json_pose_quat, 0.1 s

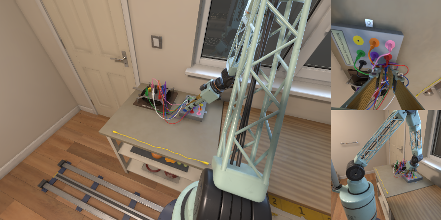R 558 -359 885, 45 35 -82, -60 80 1, 17. Base. Camera 49 166 1560, 60 -38 -71, -54 -84 0
{"arm": {"position": [0.558, -0.359, 0.885], "rotation": [0.283, -0.298, 0.906, 0.099], "gripper": 0.017}, "base": [0.000, 0.000, 0.000]}

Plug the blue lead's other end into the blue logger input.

{"arm": {"position": [0.558, -0.359, 0.880], "rotation": [0.282, -0.298, 0.907, 0.098]}}
